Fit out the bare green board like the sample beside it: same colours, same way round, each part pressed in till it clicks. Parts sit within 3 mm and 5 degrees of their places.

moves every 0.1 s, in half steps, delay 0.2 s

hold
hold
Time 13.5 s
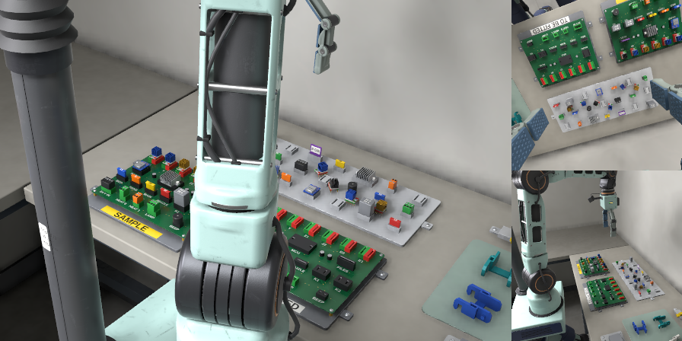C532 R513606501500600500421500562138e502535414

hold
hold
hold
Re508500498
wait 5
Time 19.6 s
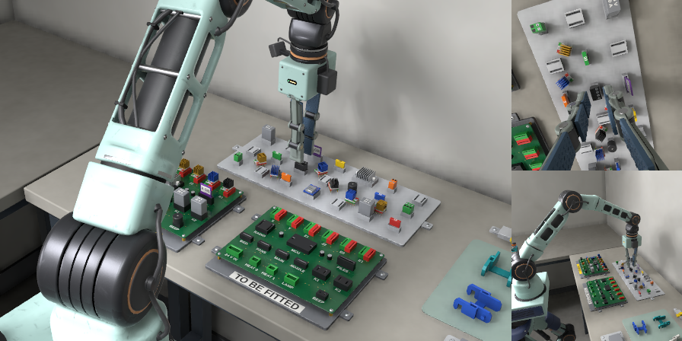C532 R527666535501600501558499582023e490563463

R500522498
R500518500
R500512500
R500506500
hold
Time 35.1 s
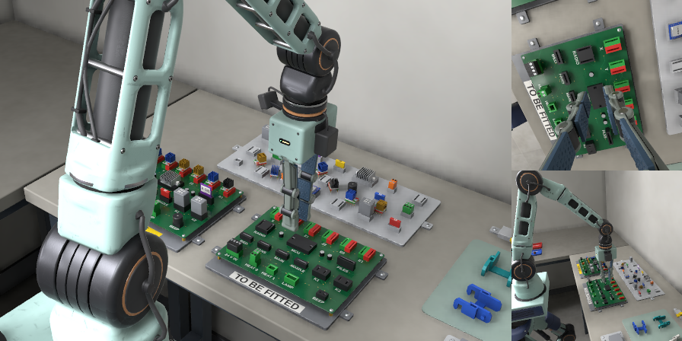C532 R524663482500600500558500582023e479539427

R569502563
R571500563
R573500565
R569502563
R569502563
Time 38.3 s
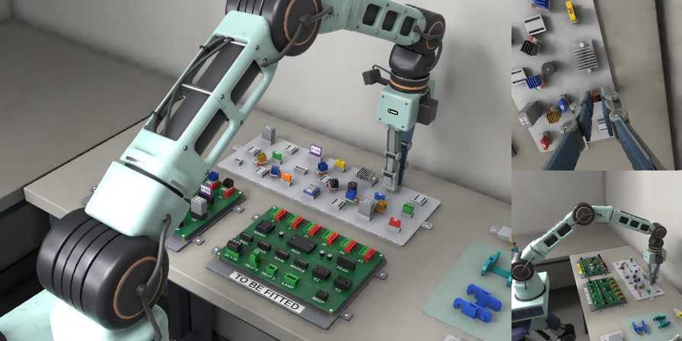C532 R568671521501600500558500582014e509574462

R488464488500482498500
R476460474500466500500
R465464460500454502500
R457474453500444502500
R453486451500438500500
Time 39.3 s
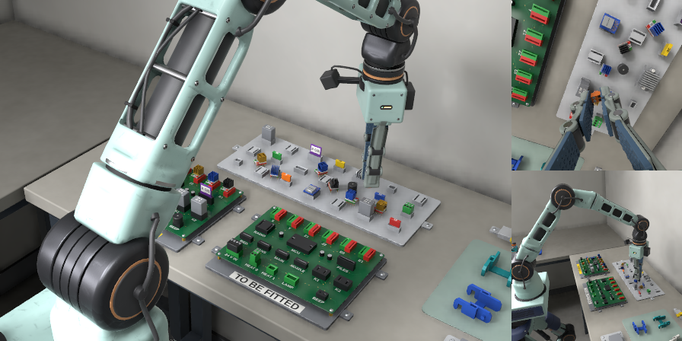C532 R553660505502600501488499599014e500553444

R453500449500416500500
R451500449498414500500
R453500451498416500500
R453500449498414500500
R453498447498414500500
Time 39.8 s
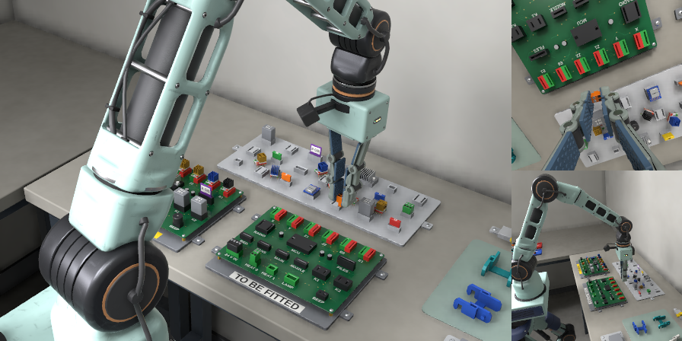C532 R540660491501600502422500562014e493544431

R451498449498416502500
R453500449498420502500
R453502449498422500500
R453504449498426500500
R453506451498432500500
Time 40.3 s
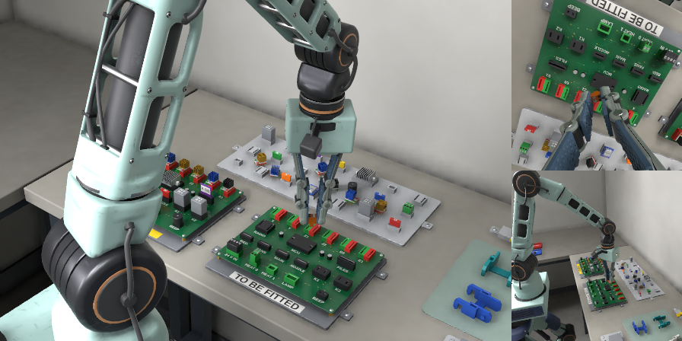C532 R527660477501600501401501488014e484538419

R457512455498438502500
R463516458498440500500
R474520472500448500500
R484518484500458500500
R494514494498476502500
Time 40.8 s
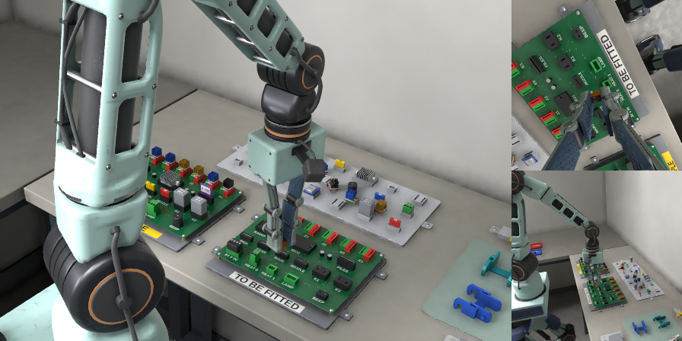C532 R515662464501600500427501432014e474535411

R500508498
R500504500500498500500
hold
R500500500
hold
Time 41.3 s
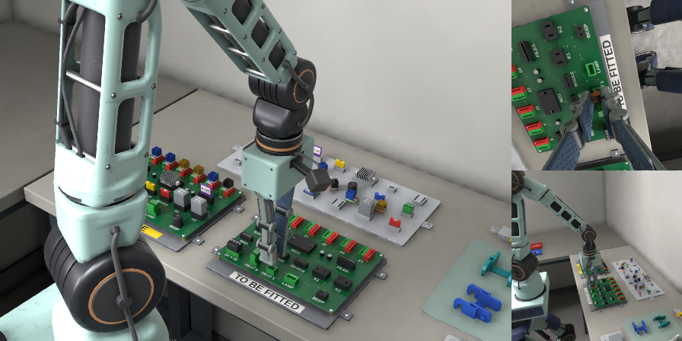C532 R513666462500600500443500418014e474535411

hold
R500504500
R500508498
R500512498
R500512500
R500516500
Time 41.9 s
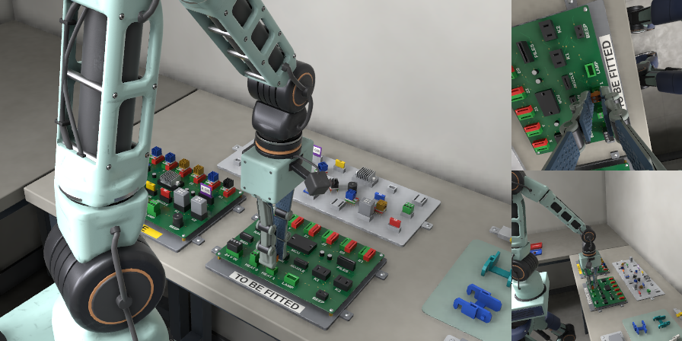C532 R513667461500600500443500418014e475535412

R500520500500500502500
R500524500
R500526500
R500514500500500500500
R500500500
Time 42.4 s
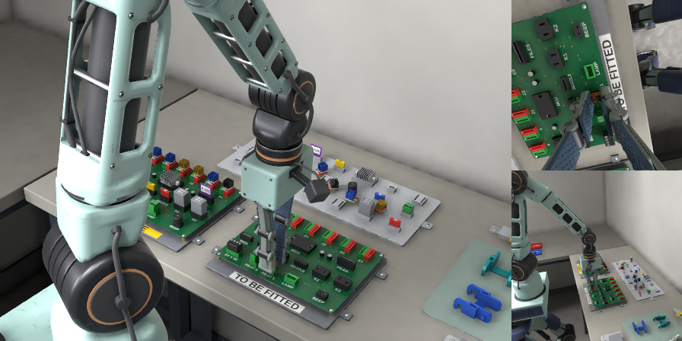C532 R513669462500600501443500418014e477536413

R500496500
hold
hold
R500500500
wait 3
R500500500500500500510
R500500500500500500509
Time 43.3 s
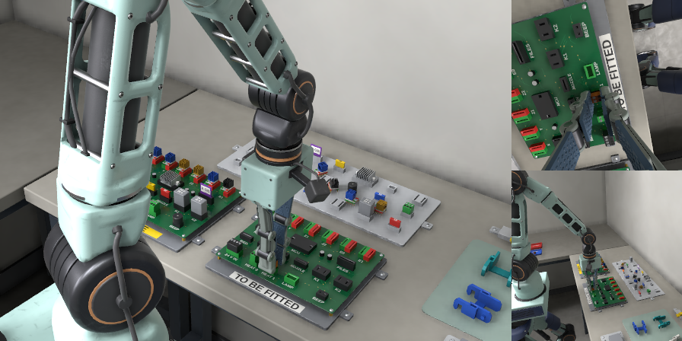C532 R513669462500600501443500418014e477536413

hold
hold
R500498500
R504484504
R512468508
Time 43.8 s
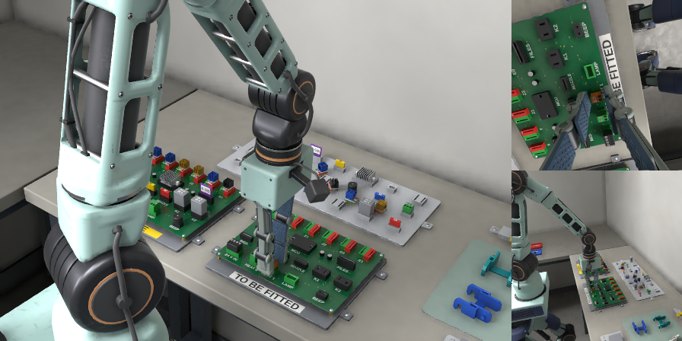C532 R513669462500600501443500418023e477536413

R532468522
R557482539
R573494553
R577498555
R577500555
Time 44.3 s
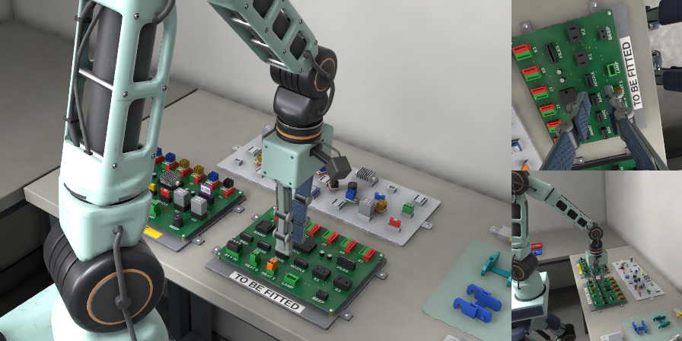C532 R520663466500600501443500418023e479536414

R579502555
R579502557
R579500557
R577500555
R575500553
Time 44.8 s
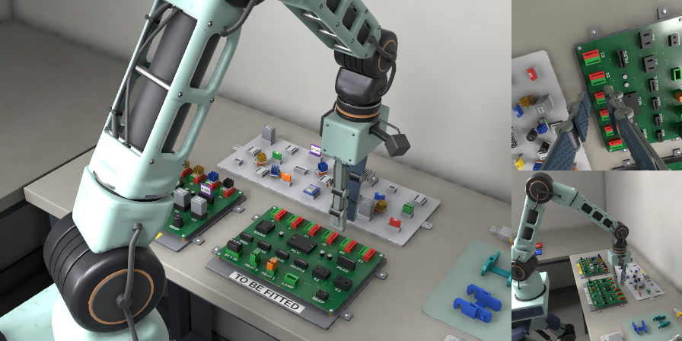C532 R541663481499600500443500418023e497544425

R575502555
R575502555
R567504547
R555508537
R538510527
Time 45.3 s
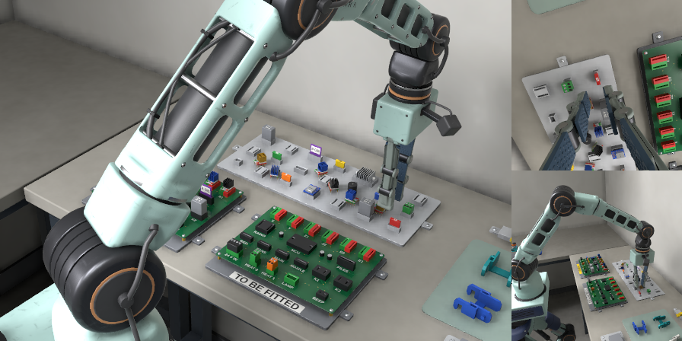C532 R564663498499600500443499418023e512556436

R524512518500500496500
R512510510
R504506504
R502504500
hold
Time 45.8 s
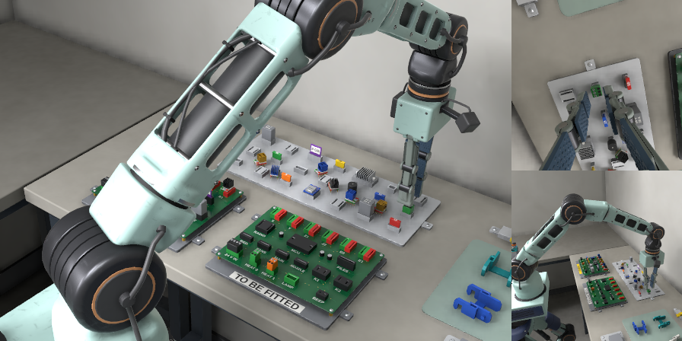C532 R572666503501600500443500418023e518564442

hold
R500516500502500502500
R500528498
R500526498
R498514500
R498506500
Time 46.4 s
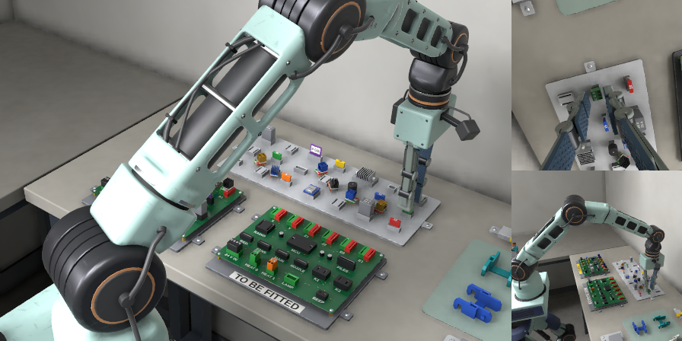C532 R572669503500600501443500418023e519565442

hold
hold
R500500500500500500485
hold
hold
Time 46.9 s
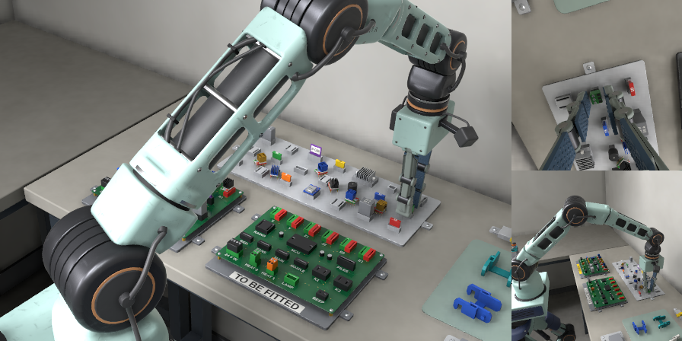C532 R572671503500600501443501418023e520565442

hold
hold
hold
hold
R500488500
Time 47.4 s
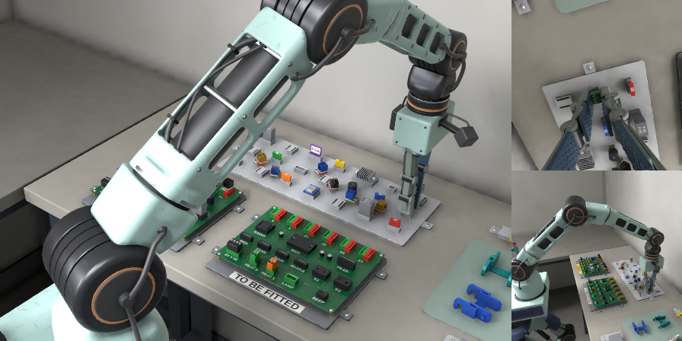C532 R572671503500600501443501418014e520565442

R498476498
R484466486
R468466470
R449474453
R435482439
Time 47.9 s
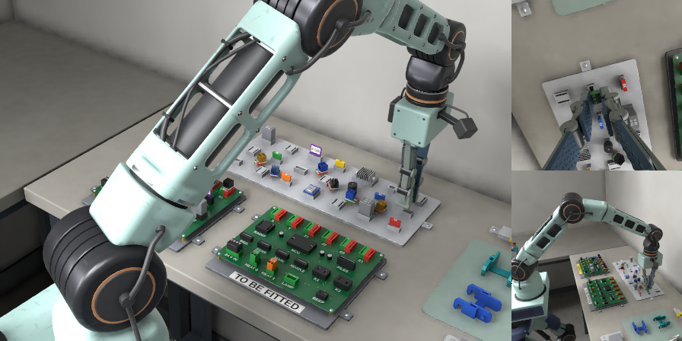C532 R570666501500600501443501418014e518562440

R427490433
R423496431
R423500431
R423498429
R425498429
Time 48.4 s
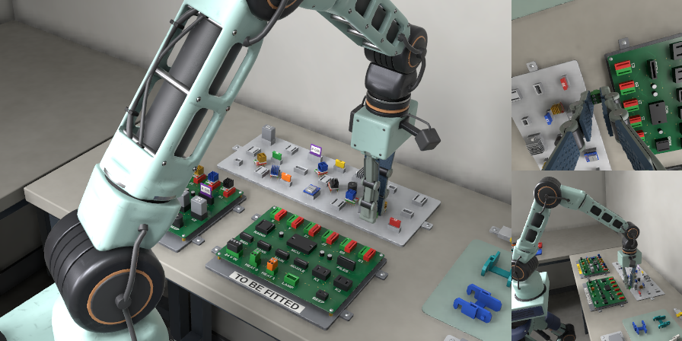C532 R553663486501600501443502418014e504548428

R425500429
R427500435
R431500439
R443504447
R455506459
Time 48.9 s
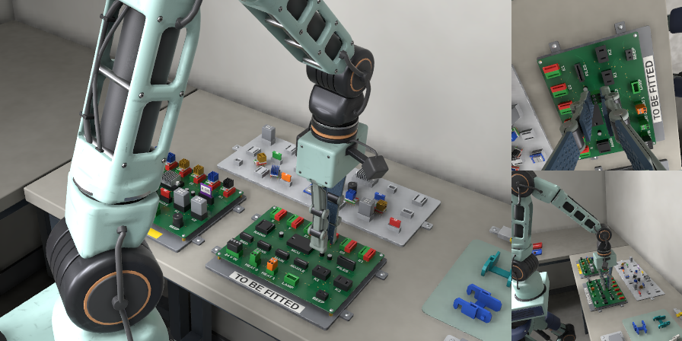C532 R532663467501600501442502418014e485538416

R470510472
R480510482
R490510490
R496508496
hold
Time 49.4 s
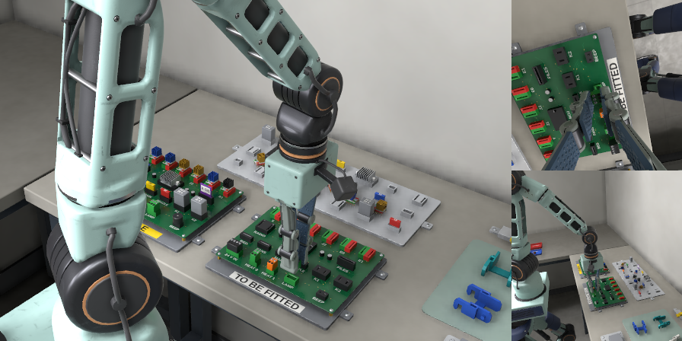C532 R521665457500600501443501418014e475535410

hold
hold
R500504500500500502500
R500508500
R502510500
R500512500
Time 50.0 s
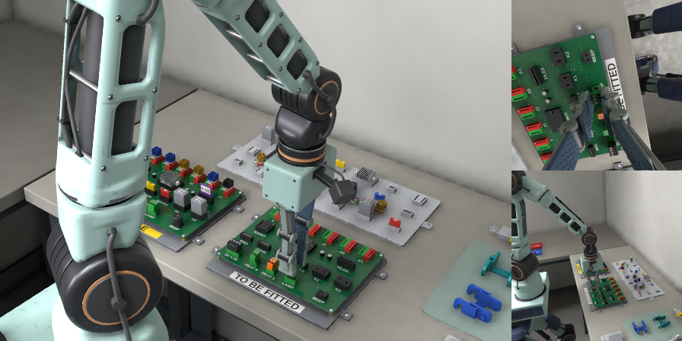C532 R520666456499600501443500418014e476536411

R500516500
R500520500
R500522500
R500526500
R500514500
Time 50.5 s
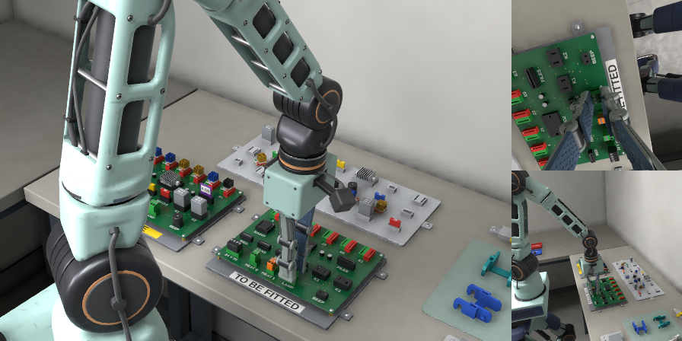C532 R520669456499600501443500418014e479536412

R500498500
R500496500
hold
hold
R500500500
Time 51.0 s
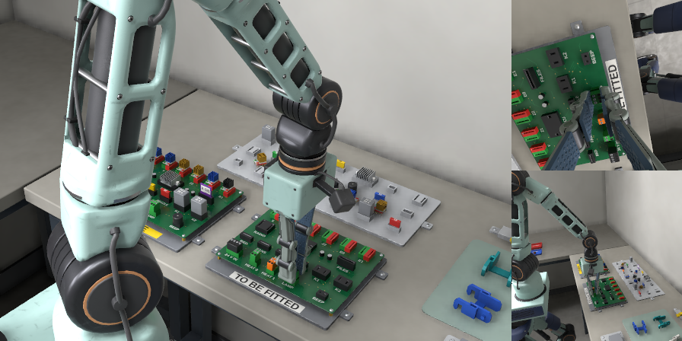C532 R520669456499600501443500418014e478536412

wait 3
R500500500500500500510
R500500500500500500508
hold
hold
R500492502
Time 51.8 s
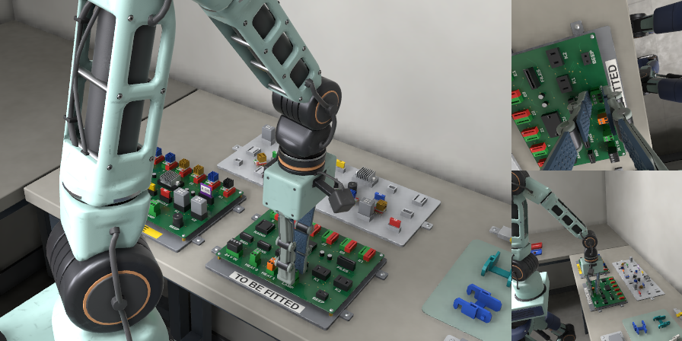C532 R520669456499600501443500418022e478536412

R500476510
R500466528
R499474554
R499488576
R499498588
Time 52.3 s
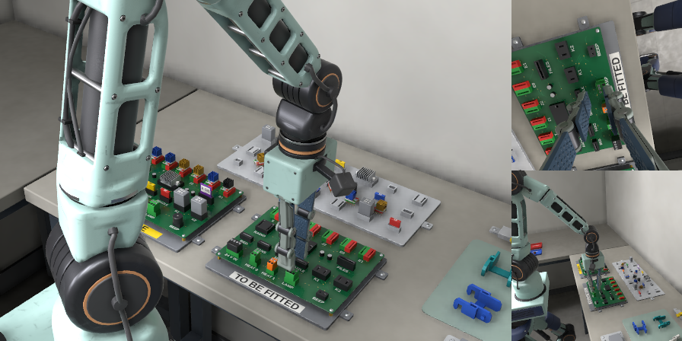C532 R520664461500600501443501418022e476536411

R499500590
R499500588500500500500
R497500588
R499502586
R499502588
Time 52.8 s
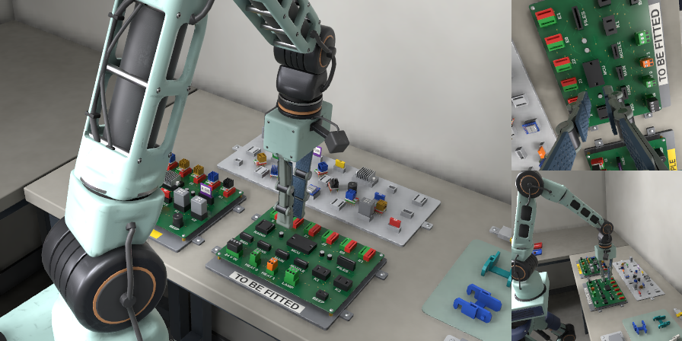C532 R520663484499600500443499418022e487539422

R499500588
R499500588502500498500
R499502588
R497504584
R499508570
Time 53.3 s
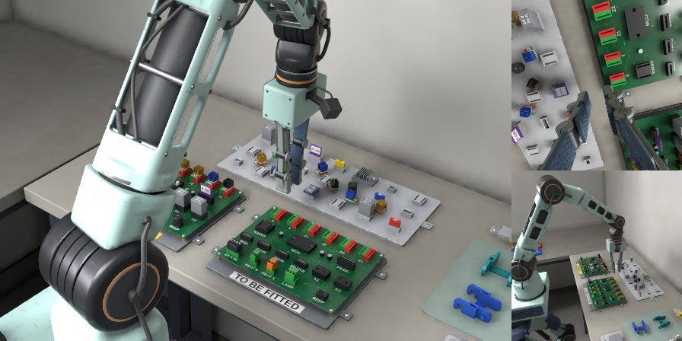C532 R520663508500600500443500418022e495547436

R499510554
R501512538
R500512520
R500508508
R500506502
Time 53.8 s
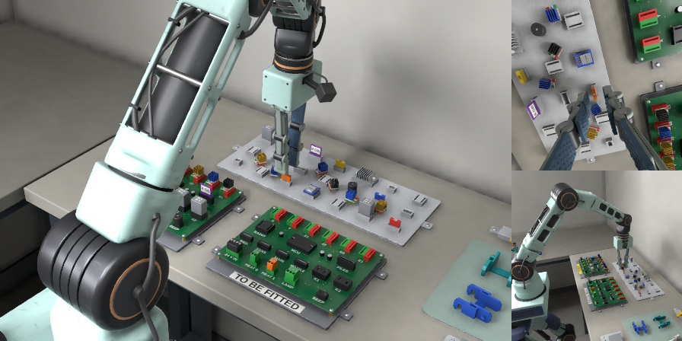C532 R520665524500600500443500418022e499555449

hold
R500502500
hold
hold
R500516500500500500492
R500532498
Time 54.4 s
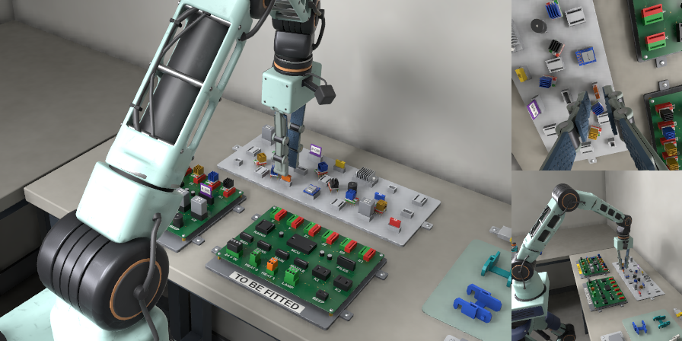C532 R520666525500600501443500418022e499556450

R500530498
R500516500
hold
hold
hold
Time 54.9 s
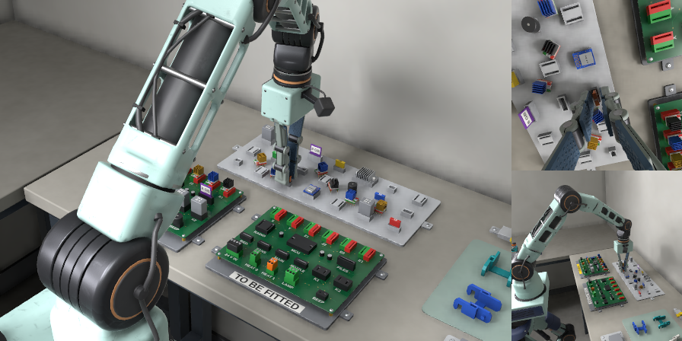C532 R520672524500600501443500418014e500558451

R500500500500500500486
hold
hold
hold
hold
hold
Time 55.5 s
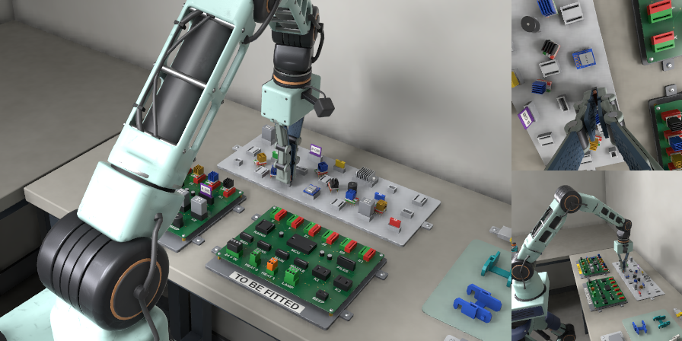C532 R520672525500600501443500418005e500558451

R500498500
R500488498
R498476494
R496470476
R491474454
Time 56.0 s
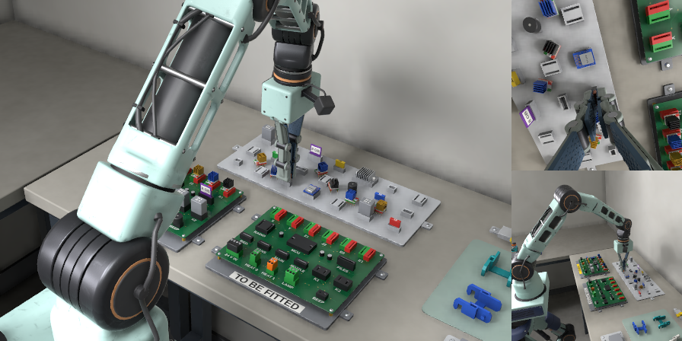C532 R520671524500600501443500418004e500557451

R487482436498502502500
R485488430
R487494426496500502500
R485498424
R485500426496498502500
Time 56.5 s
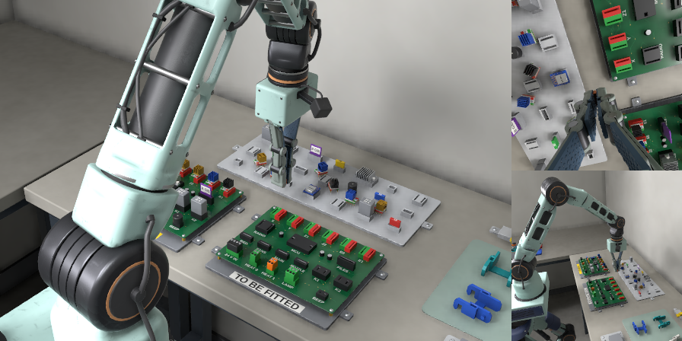C532 R517665512500600500442500419004e496549440

R485500426
R485500426496500502500
R487500426
R487500432496500502500
R489502440
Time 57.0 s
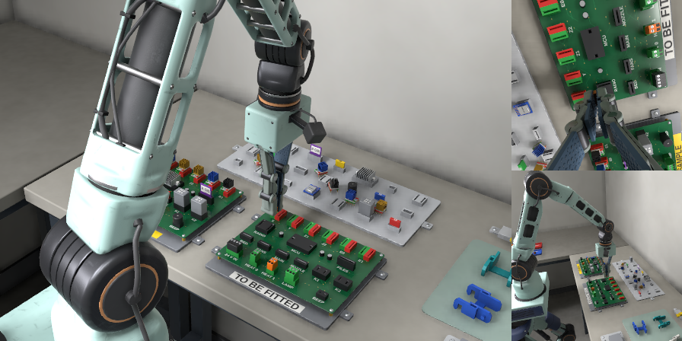C532 R513665489498600498443498418004e489542428

R491504458
R494506472498500502500
R498506484
hold
R500502498
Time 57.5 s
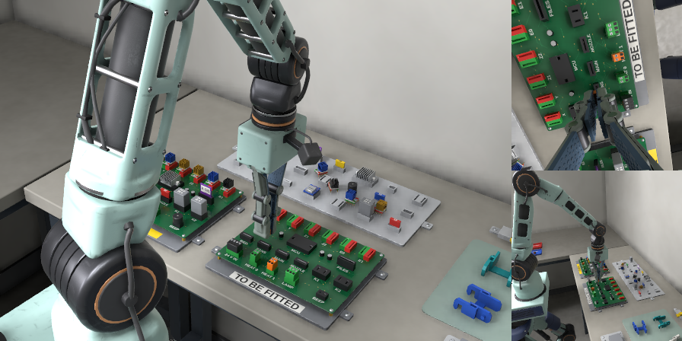C532 R510666476497600497443496418004e483538420

hold
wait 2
R500504502498500500500
R500510500
R502512500
R500512500
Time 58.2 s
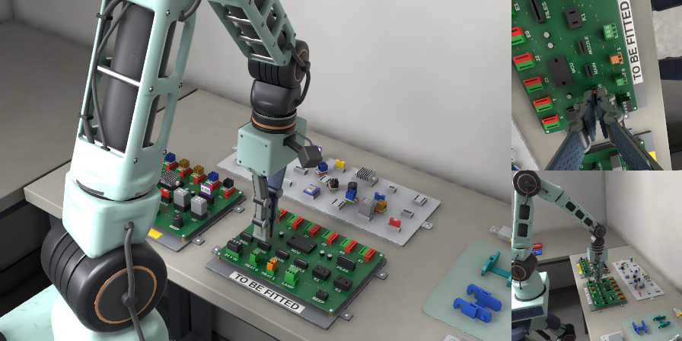C532 R510667476497600496443495418004e483538421

R500516500
R498522498
R498528498
R498532498
R498518498
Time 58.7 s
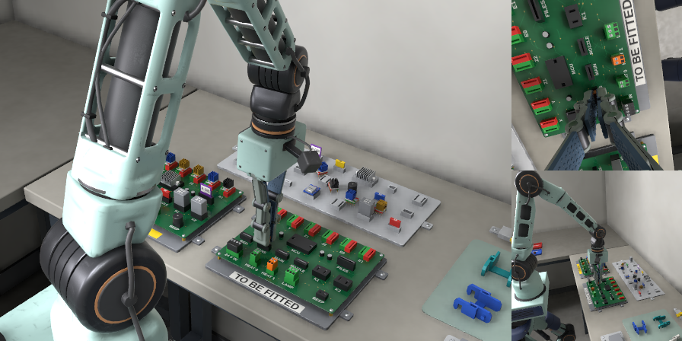C532 R510669476497600496443495418004e485539422

R500504498
R500500498
R500498498
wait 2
R500498498500500502510
R500498498500500502508
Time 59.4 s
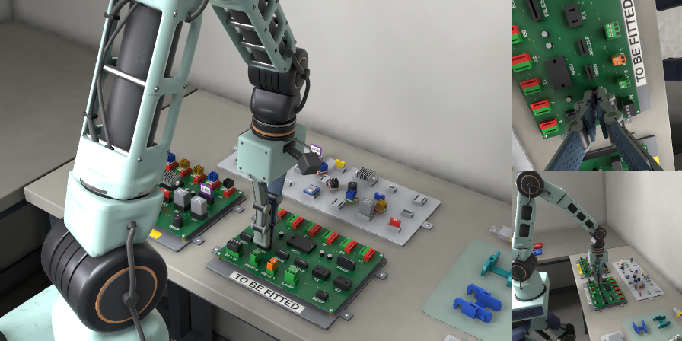C532 R510670476497600496443495418004e485539422

hold
hold
R502490504
R504472508
R512468524
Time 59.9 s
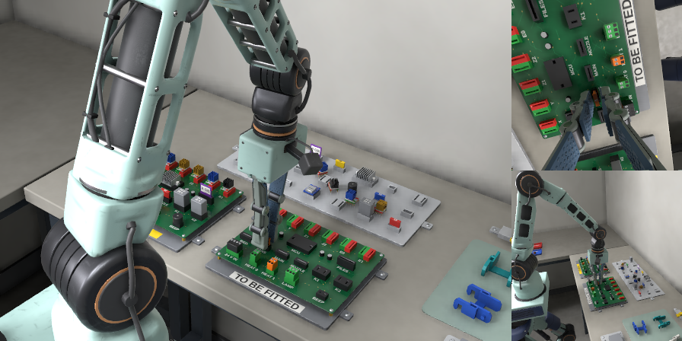C532 R510669476496600496443494418014e485539422

R529478550
R541490571500500498500
R545498577
R545500581502502498500
R547500581
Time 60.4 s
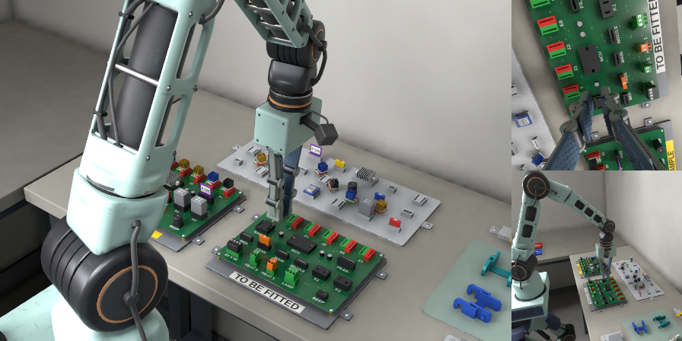C532 R517663488497600496443495418014e489541426

R547500581504500498500
R545502581
R547502581504500498500
R545502579504500498500
R545500581504500498500
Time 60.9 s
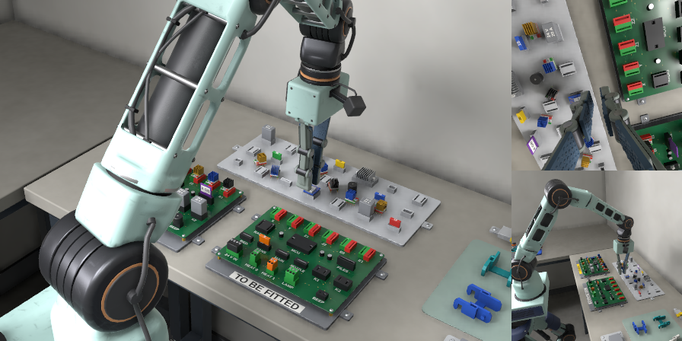C532 R529663508498600497442496418014e500551440

R545502583
R543504573504500496500
R535506562
R527508546
R518512530
